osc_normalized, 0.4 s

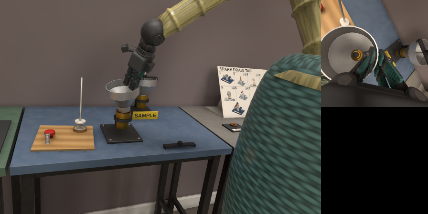R 726 -20 996, 51 -5 -86, 34 -91 25, 11. Camera -60 537 1215, 70 -65 -30, -64 -75 13

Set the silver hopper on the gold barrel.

[-0.009, 0.027, -0.027, 0.000, 0.000, 0.001, 1.00]
